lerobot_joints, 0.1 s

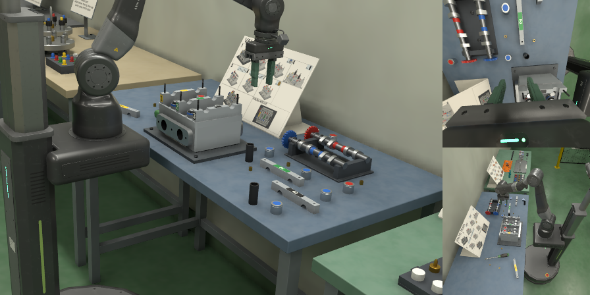R joints 19 31 84 0 65 72, 495 -217 241, 0 1 -100, -100 2 0, 46. Torso joints 545. Base. Camera -647 -1530 695, 57 74 -36, 81 -59 5
{"j1.pos": 19.0, "j2.pos": 30.6, "j3.pos": 84.2, "j4.pos": 0.4, "j5.pos": 65.4, "j6.pos": 71.9, "grip.pos": 42, "t1.pos": 545.0, "forward.pos": 0.0, "left.pos": 0.0, "turn_left.pos": 0.0}

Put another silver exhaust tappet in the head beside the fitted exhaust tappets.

{"j1.pos": 24.1, "j2.pos": 35.3, "j3.pos": 78.9, "j4.pos": 0.0, "j5.pos": 65.7, "j6.pos": 66.9, "grip.pos": 42, "t1.pos": 545.0, "forward.pos": 0.1, "left.pos": 0.2, "turn_left.pos": 0.0}
